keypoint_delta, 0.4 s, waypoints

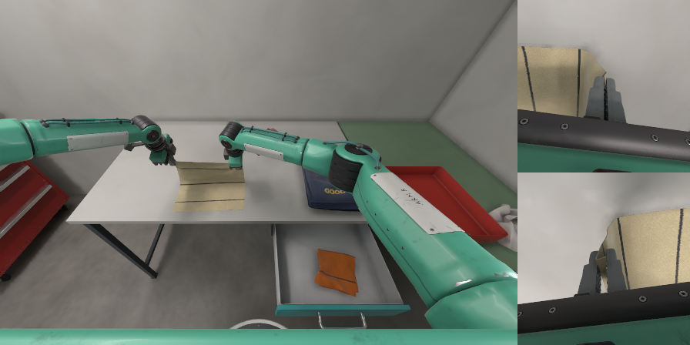R -86 557 590, -1 95 31, 1 31 -95, 8. L -357 530 585, 1 95 31, -1 -31 95, 2. Base. Head 0 45. Camera 1468, 0 71 70, 100 0 0

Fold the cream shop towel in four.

R502499500499502495499500503 L500500500500502496500499504 B500500500 E500500
